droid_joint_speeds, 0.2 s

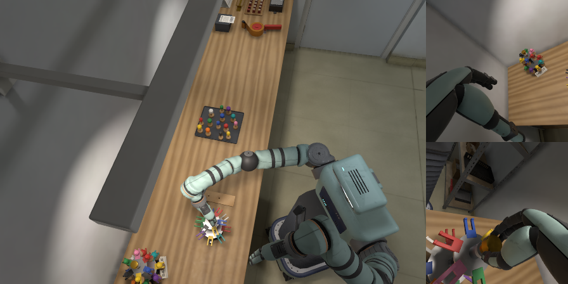R joints 93 36 -47 39 152 -125 -33, 609 -141 259, -1 0 -100, -26 97 0, 24, tips 13 21 104, 18 58 105, 3 58 105. L joints 151 46 -83 49 149 -131 85, 487 113 641, 0 0 -100, -100 0 0, 81, tips 13 10 103, 18 -89 104, 3 -90 105. Torso joints 223. Base. Camera 626 193 1498, -10 -49 -87, -95 30 -6

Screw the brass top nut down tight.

[-0.61, 0.72, 0.27, 1.83, -1.35, 1.72, 1.45, 0.88, 0.000, 0.000, 0.000, 0.000, 0.000, 0.000, 0.000, 0.000, 0.000, 0.02, -0.01, 0.00, -0.03, 0.01, -0.02, 0.00, 0.00, 0.000, 0.000, 0.000, 0.000, 0.000, 0.000, 0.000, 0.000, 0.000, -0.005, 0.000, 0.000, 0.00]
